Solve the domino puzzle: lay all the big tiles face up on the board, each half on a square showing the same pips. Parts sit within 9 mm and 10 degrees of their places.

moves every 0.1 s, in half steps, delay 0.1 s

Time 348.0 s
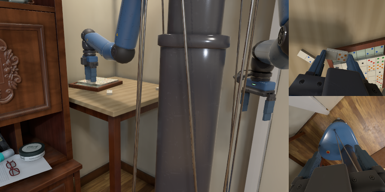C515 R601571443500600500536500407094e580500367 L427562546500600499432500574058e476518484

L512510533502446500500
L507506518500470500500
L502502506500488500500
hold
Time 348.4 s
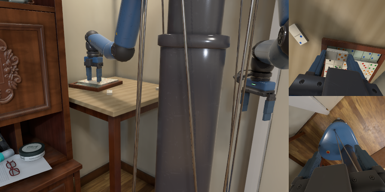C515 R601571443500600500536500407094e580500367 L429564552500600500411500546058e475517488

L500500500
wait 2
L500502500
L500508500
L500512500
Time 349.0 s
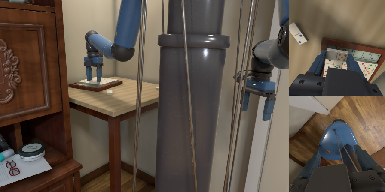C515 R601571443500600500536500407094e580500367 L429564553500600500411500546058e475517488

L500514500
L502512502
L502510502
L500508502
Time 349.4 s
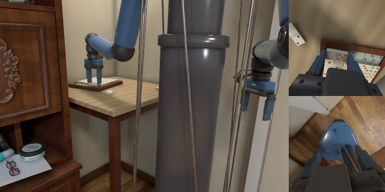C515 R601571443500600500536500407094e580500367 L429567553500600500411500546058e475517488

L500510502
L504506500
L506502498500500500510
L504500498500500500506
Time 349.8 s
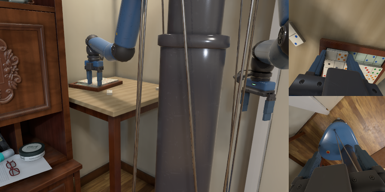C515 R601571443500600500536500407094e580500367 L429569553500600500411500546058e475517488

hold
hold
L500498500
L500490500
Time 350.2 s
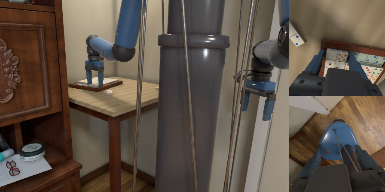C515 R601571443500600500536500407094e580500367 L430569553500600500411500546068e476517488

L502482500
L511482489500492500500
L524488476500480500477
L543492461500468500500
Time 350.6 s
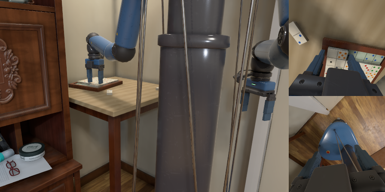C515 R601571443500600500536500407094e580500367 L431567552500600500410500544064e476518487

L559496448500456500500
L568502437500448500500
L570506435500446500500
L561514446500454500500
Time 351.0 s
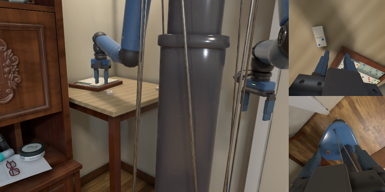C515 R601571443500600500536500407094e581500367 L443566541500600500401500513041e486522475

L543520461500466498500
L525520478500482498500
L509518491498492500500
L502514498
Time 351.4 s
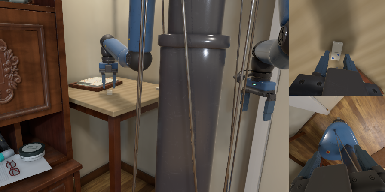C515 R601571443500600500536500407094e581500367 L453569532500600501401500487041e493523464

L498508500
hold
L500500500
hold
hold
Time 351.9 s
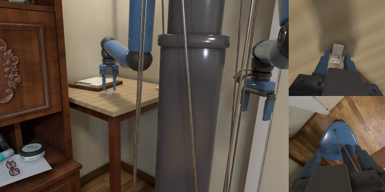C515 R601571443500600500536500407094e580500367 L453572532500600500401500486041e493523463

L500506502
L500512502502500500495
L500510500
L500506498500500500483
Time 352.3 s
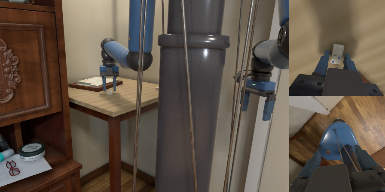C515 R601571443500600500536500407094e580500367 L453573532500600500401500486041e493523463

L500504500
hold
hold
L500498500
L500486500500500500494
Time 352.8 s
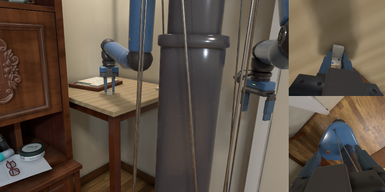C515 R601571443500600500536500407094e580500367 L453574532500600500401500486028e493523463

L498470500500502500500
L490458507500514500500
L481452513500530500500
L469462522500552498500
